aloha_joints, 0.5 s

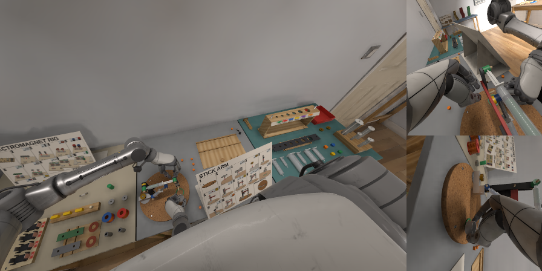R joints 4 14 -86 93 -52 -80 39, 333 11 49, 49 -49 -72, 73 69 2, 18, tips 15 26 134, 17 73 135, 7 48 68, -11 47 60. L joints 49 37 -73 108 88 -57 -24, 425 7 162, -31 4 -95, 14 99 0, 11, tips 16 -37 134, 24 -64 136, 7 -64 135, -11 -65 131. Torso joints 916. Base. Head -24 52. Camera 122 -30 827, 56 -25 -79, -41 -91 0
[0.849, 0.644, -1.270, 1.883, 1.534, -0.988, -0.427, 0.10, 0.016, -0.037, 0.134, 0.024, -0.064, 0.136, 0.007, -0.064, 0.135, -0.011, -0.065, 0.131, 0.071, 0.237, -1.496, 1.615, -0.905, -1.388, 0.689, 0.18, 0.015, 0.026, 0.134, 0.017, 0.073, 0.135, 0.007, 0.048, 0.068, -0.011, 0.047, 0.060, 0.916, 0.000, 0.000, 0.000, -0.420, 0.908]

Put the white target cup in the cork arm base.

[0.849, 0.645, -1.270, 1.885, 1.533, -0.987, -0.426, 0.10, 0.017, -0.037, 0.134, 0.024, -0.064, 0.136, 0.007, -0.064, 0.135, -0.011, -0.065, 0.131, 0.123, 0.239, -1.452, 1.583, -0.839, -1.334, 0.696, 0.03, 0.012, 0.037, 0.131, 0.018, 0.062, 0.132, 0.007, 0.048, 0.068, -0.011, 0.047, 0.060, 0.916, 0.000, 0.000, 0.000, -0.421, 0.908]
